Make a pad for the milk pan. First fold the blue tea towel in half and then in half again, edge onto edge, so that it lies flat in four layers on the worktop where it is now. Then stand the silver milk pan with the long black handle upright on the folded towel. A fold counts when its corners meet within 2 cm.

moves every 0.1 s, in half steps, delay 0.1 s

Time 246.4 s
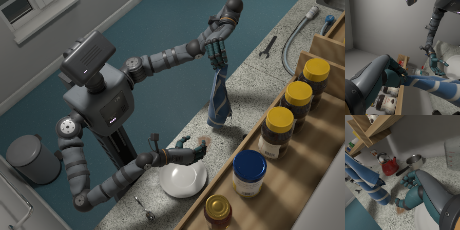C555 R483760395542545579588500453045t515517624i521578625m504577625r487577622l472580609e382754340 L507696432506567426573548549000t514462625i522448626m503452626r487453622l472451609e489726485

R533510531502496499500i500499500m500499500l500497500 L476498508
R533510531502496499500t501513498i500494499m500497499 L476498508
R534510529t500501500i500499500m500500501 L478498507
R535512531502498499500t501509498i500494499m500496499 L481500504
R535510531t500494501i500501501m500500501 L484500505
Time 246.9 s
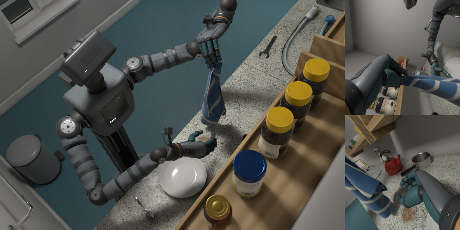C555 R494763404540544581590500456030t515527623i521571625m504573625r487573622l472575609e394757345 L503696434506567426573548549000t514462625i522448626m503452626r487453622l472451609e488729488

R534510529502498499500t500495501 L488498504
R533510531502498499500 L491498502
R531510529502498499500
R529508526502498499500
R523506521
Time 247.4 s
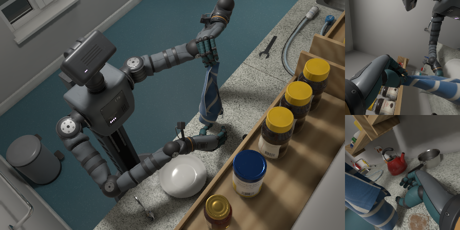C555 R505766412538542583591500458035t515522624i521572626m504572626r487573622l472575609e404758353 L501696435506567426572548549000t514462625i522448626m503452626r487453622l472451609e488729489

R511502512
hold
hold
hold
hold
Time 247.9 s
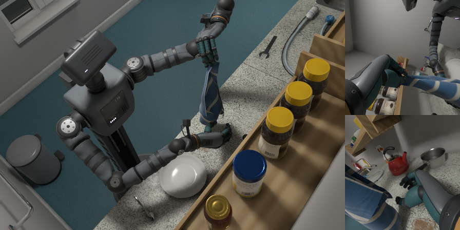C555 R509767415538541583591500459036t515522624i521572626m504572626r487573622l472575609e408758356 L501696435506567426572548549000t514462625i522448626m503452626r487453622l472451609e488729489

hold
R496500501
hold
hold
hold
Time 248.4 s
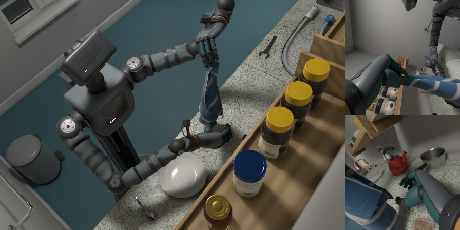C555 R509767415538542583591500459036t515522624i521572626m504572626r487573622l472575609e408758356 L501696435505567426572548549000t514462625i522448626m503452626r487453622l472451609e488729489

hold
hold
hold
hold
R500504510
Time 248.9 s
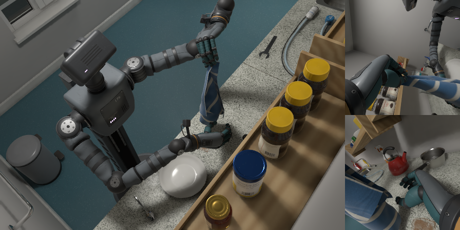C555 R509767415538542583591500459036t515522624i521572626m504572626r487573622l472575609e408758356 L501696435506567426572548549000t514462625i522448626m503452626r487453622l472451609e488729489

R507510520502498499500
R511512524
R511510524
R509508526
R506506525
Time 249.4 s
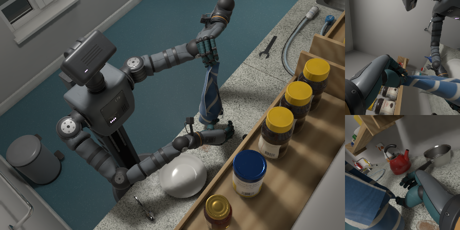C555 R512770420537541584591500460036t515522624i521572626m504572626r487573622l472575609e411759360 L501696435506567426572548549000t514462625i522448626m503452626r487453622l472451609e488729489

R507504527
R507500527
R507498527e520484517
R507498527e521478515 Le498498504
R506498525e518484517
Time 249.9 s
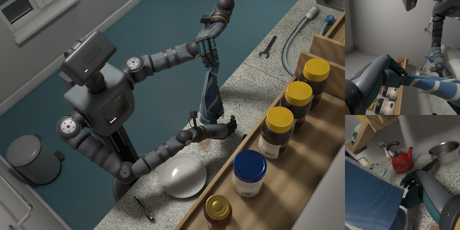C555 R515771428537541583591500460036t515522624i521572626m504572626r487573622l472575609e415759365 L501696435505567426573548549000t514462625i522448626m503452626r487453622l472451609e488729489

R504498522e515488516
R500498513
hold
hold
R496498501
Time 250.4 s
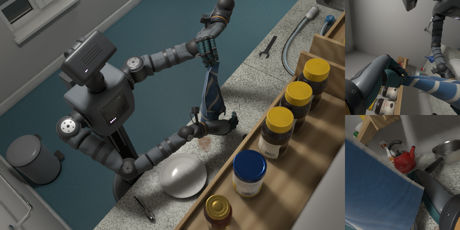C555 R517771431537541583591500459036t515522624i521572626m504572626r487573622l472575609e418757368 L501696435506567426572548549000t514462625i522448626m503452626r487453622l472451609e488729490

hold
hold
hold
hold
hold
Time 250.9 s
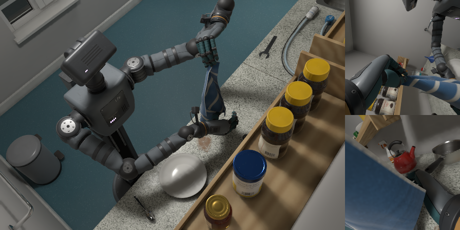C555 R517771432537541583591500459036t515522624i521572626m504572626r487573622l472575609e418757368 L501696435505567426573548549000t514462625i522448626m503452626r487453622l472451609e488729490

hold
hold
hold
hold
hold
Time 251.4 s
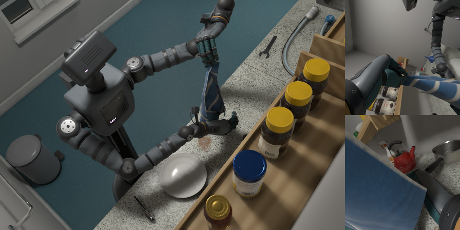C555 R517771432537541583591500459036t515522624i521572626m504572626r487573622l472575609e418757368 L501696435505567426572548549000t514462625i522448626m503452626r487453622l472451609e488729490

hold
hold
hold
hold
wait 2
Rt500502500i500497500m500497500r500497500l500498500
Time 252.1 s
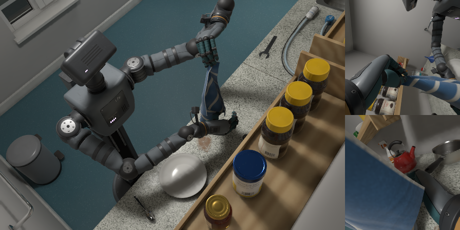C555 R517771431537541583591500459036t515522624i521572626m504572626r487573622l472575609e418757368 L501696435506567426572548549000t514462625i522448626m503452626r487453622l472451609e488729490

Rt500505500i500494500m500494500r500494500l500496500
Rl500496500
Rt500504500i500494500m500494500r500494500l500495500
Rt500504500i500494500m500494500r500494500l500495500
Rt500504500i500494500m500494500r500494500l500495500
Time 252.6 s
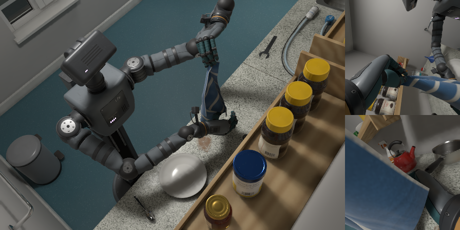C555 R517771431537541583591500459025t515526624i521566626m504566626r487567622l472571609e418757368 L501696435506567426573548549000t514462625i522448626m503452626r487453622l472451609e488729490

Rt500504500i500494500m500494500r500494500l500494500
Rt500504500i500494500m500494500r500494500l500494500
Rt500504500i500494500m500494500r500494500l500494500
Rt500504500i500494499m500494499r500494500l500494500
Rt500505500i500494499m500494499r500494500l500494500
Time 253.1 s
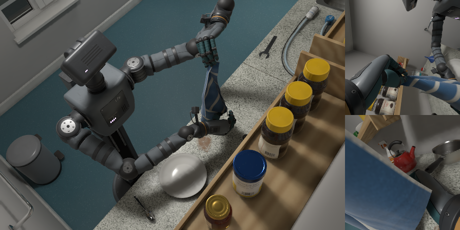C555 R517771431537541583591500459010t515532624i521557626m504557626r487557622l472562609e418757368 L501696435506567426573548549000t514462625i522448626m503452626r487453622l472451609e488729490

Rt500505500i500494500m500494500r500494500l501494500
Rt499505500m500495500r500494499l501494500
Rt499505500i500496499m500495500r500495499l500494500
Rt500506500i500496499l500494500
Rt500507500
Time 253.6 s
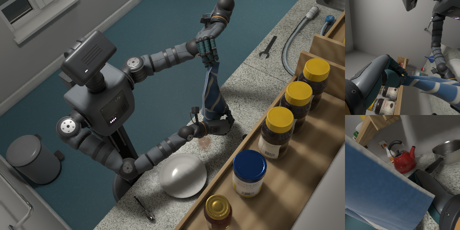C555 R517771431537541583591500459000t515537625i521551626m504549626r487548621l472553610e418757368 L501696435505567426573548549000t514462625i522448626m503452626r487453622l472451609e488729490

Rt501508499i499497499
Rt502518494i498491497m500495497
Rt504532486i498483493m501491495
Rt506542477i497477489m502488493
hold
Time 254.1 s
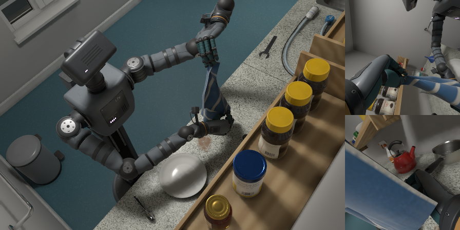C555 R517771431537541583591500459000t514540625i520551626m504547626r487547621l472549610e418757368 L501696435506567426573548549000t514462625i522448626m503452626r487453622l472451609e488729490

Rt507539478
hold
Rm502492495
hold
hold
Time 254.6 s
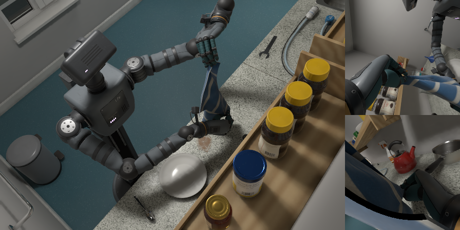C555 R517771432537541583591500459000t514542625i522549625m503545624r487547621l472549610e418757368 L501696435506567426573548549000t514462625i522448626m503452626r487453622l472451609e488729490

hold
hold
hold
hold
hold
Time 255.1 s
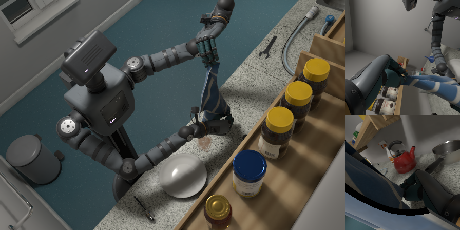C555 R517771431537541583591500459000t515543625i522549625m505546625r487547621l472549610e418757368 L501696435505567426572548549000t514462625i522448626m503452626r487453622l472451609e488729490

hold
hold
hold
hold
hold
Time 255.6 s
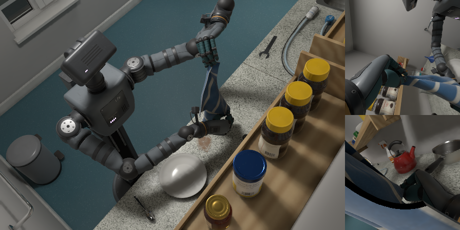C555 R517771431537541583591500459000t515543625i522549625m505546625r487547621l472549610e418757368 L501696435506567426573548549000t514462625i522448626m503452626r487453622l472451609e488729490

hold
hold
hold
hold
hold
R491496494497500500500 L506502508501496502500
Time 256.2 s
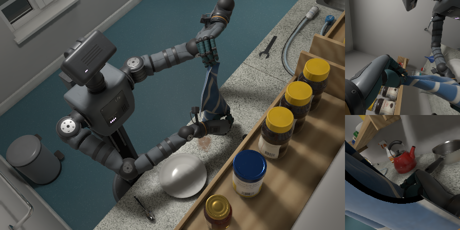C555 R517771432537541583591500459000t515543625i522549625m505546625r487547621l472549610e418757368 L501696435506567426573548549000t514462625i522448626m503452626r487453622l472451609e488729490

R485494486496500501500e498480484 L518506517504490505500
R479492478492500503500e495466474 L531510525506484505500
R475488473491500504500 L540514530509478508500
R476486471489500506500 L546516535510476510500
R476484471488498504500m500490494 L549518536512474509500
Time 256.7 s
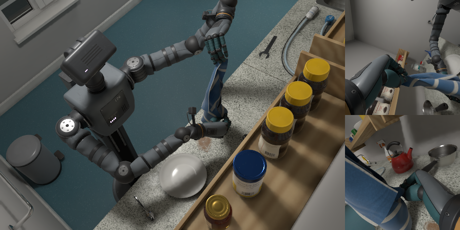C555 R513769426536547581591500459000t515543624i522549625m505546625r487547621l472549610e416752363 L510699441511572431561549562000t514462625i522448626m503452626r487453622l472451609e487728493

R476480471485498504500 L548520534510474510500
R477476469482500506500 L548524531508474511500
R480470470475500506500 L549526529507476512500
R483464470469498505500 L546528525508476514500
R486460471466496505500 L547530523508476514500
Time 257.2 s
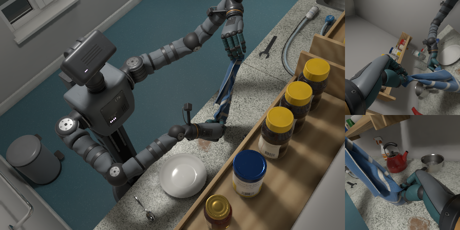C555 R508763417533563570592497460000t514543624i522549625m504545624r487547621l472549610e413741356 L525706450518579441539549578000t515462625i522448626m503451626r487453622l472451609e486726496

R487458472466498505500 L547532520505474514500
R488456474466498505500 L545536517505474514500
R489456478466498505500 L542538516506476515500
R491454482467500502500 L537536513506478515500
R492454483466502501500 L530534507505478514500
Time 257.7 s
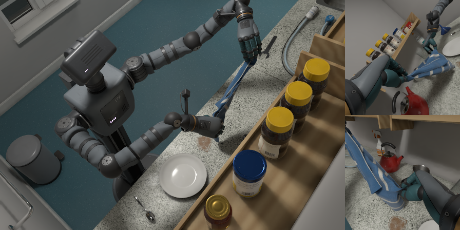C555 R505752409528584547593489464000t514544624i522550625m504545624r487547621l472549610e413724356 L539716456518585450512548587000t515462625i522448626m503451626r487453622l472451609e485725496

R495452484467504499500 L527532503505478514500
R496452488468506497500 L524534502506480515500
R497452490468506497500 L522534499506482515500
R498456491470504497500 L520532497505482514500
R500462493473504497500 L516528498504482512500
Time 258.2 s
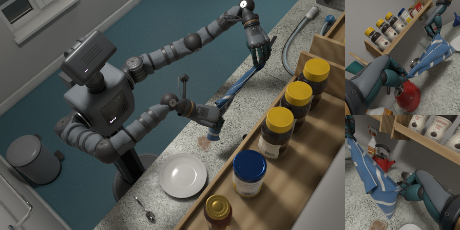C555 R505740404530594517591477465000t514544624i522550626m504545624r487547621l472549610e413710363 L548726457514590458489544589000t515462625i522448626m503451627r487453622l472451609e486726495

R498468494477504499500 L513524498504486509500
R498472494482502499500 L510518500505490506500
R496480495488502497500 L504514499504492505500
R495488496494500499500 L499506498501494502500
R494496499497500500500
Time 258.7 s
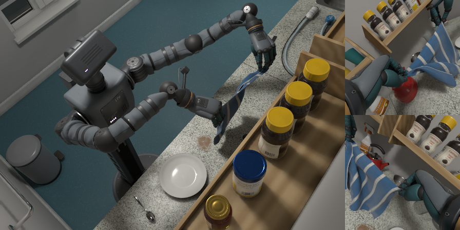C555 R506732402532595500590470468000t514544624i522550626m504545624r487547621l472549610e414703369 L552732457511592463476539589000t515462625i522448626m503451627r487452622l472451609e487727494

hold
R497500500500500500500 L493500500500500500500
hold
hold
hold
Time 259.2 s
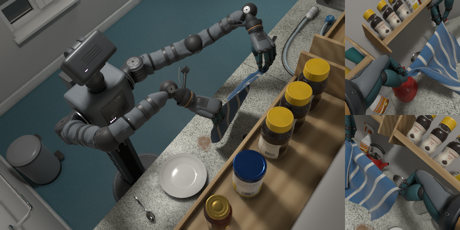C555 R506732402531595499590470468000t514544624i522550626m504545624r487547621l472549610e414703369 L552732457511592463475539589000t515462625i522448626m503451627r487452622l472451609e486727494

hold
hold
hold
hold
hold
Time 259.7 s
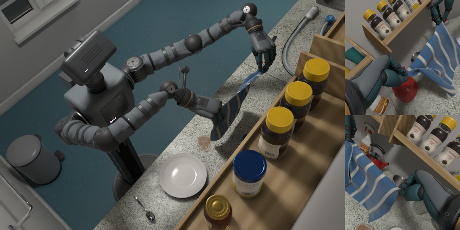C555 R506732402531595499590470468000t514544624i522550626m504545624r487547621l472549610e414703369 L552732457511592463475539589000t515462625i522448626m503451627r487452622l472451609e486727494

hold
R494498499
hold
hold
hold
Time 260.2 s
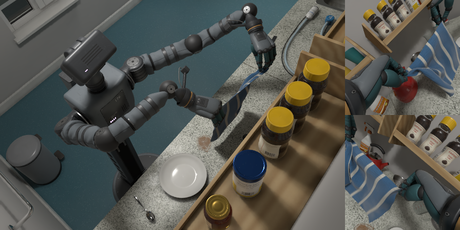C555 R506732402531595499590470468000t514544624i522550626m504545624r487547621l472549610e414703369 L552732457511592463475539589000t515462625i522448626m503451627r487452622l472451609e486727494

hold
hold
hold
hold
hold
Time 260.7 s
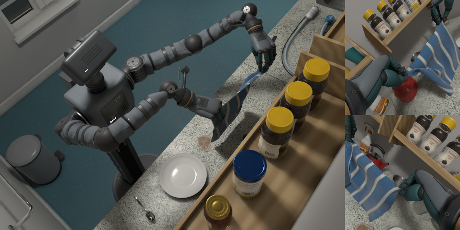C555 R506732402531595499590470468000t514544624i522550626m504545624r487547621l472549610e414703369 L552732457511592463475539589000t515462625i522448626m503451627r487452622l472451609e486727494

hold
hold
hold
hold
hold
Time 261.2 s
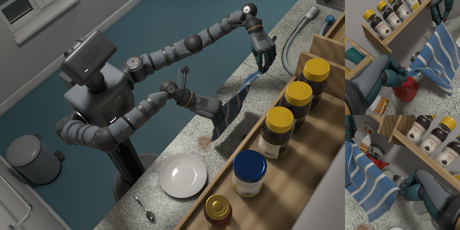C555 R506732402531595499590470468000t514544624i522550626m504545624r487547621l472549610e414703369 L552732457511592463475539589000t515462625i522448626m503451627r487452622l472451609e486727494

hold
hold
hold
hold
hold
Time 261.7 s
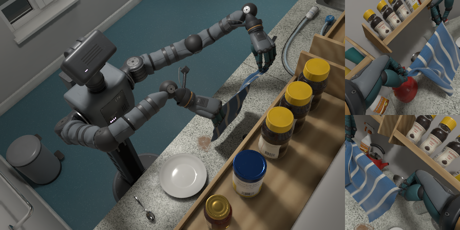C555 R506732402531595499590470468000t514544624i522550626m504545624r487547621l472549610e414703369 L552732457511592463475539589000t515462625i522448626m503451627r487452622l472451609e486727494

hold
R489498498 L489498498501506494500
R483498498 L482498499500512487500
R480496497501502502500 L474496499501518482500
R476494498 L472496499502522476500
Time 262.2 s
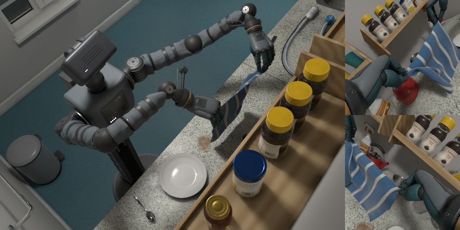C555 R504732402531595499590470467000t514544624i522550626m504545624r487547621l472549610e413702368 L550732457514591462484540590000t515462625i522448626m503451627r487452622l472451609e486729495

R473494497 L472496499503524473500
R472494496501502502500 L472496499503524473500
R475494496 L470496500503526473500
R475494496501502502500 L470496500503526473500e495502514
R473494497 L470496500504526475500
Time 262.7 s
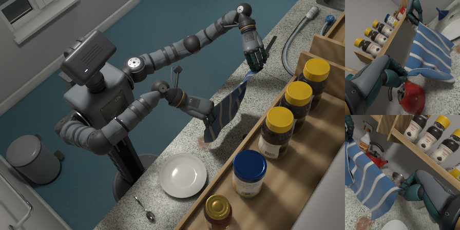C555 R498731401530595500590472465000t514544624i522550626m504545624r487547621l472549610e410701366 L544731457527587459515538591000t515462625i522448626m503451627r487453622l472451609e485733500

R473494497500502503500 L470496500503526473500
R473494497 L472496499501526474500
R473496497 L473496500503524473500
R475496496501502502500 L473496500503524473500
R475494496 L473496500504526475500i496525488
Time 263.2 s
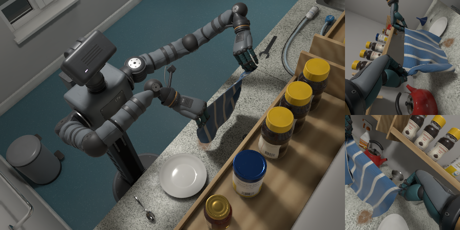C555 R492730401528596499589473464000t514544624i522550626m504545624r487547621l472549610e407699363 L538729456538580453544529585000t514461625i522448626m503451626r487453622l472451609e483734504

R476494498501502502500 L476496501503524478500r502505497
R478494497 L477498499502520479500
R482496496 L480500500502516483500
R486498498t506535480 L484498502500512487500
R489498498501500502500 L488498501501508492500
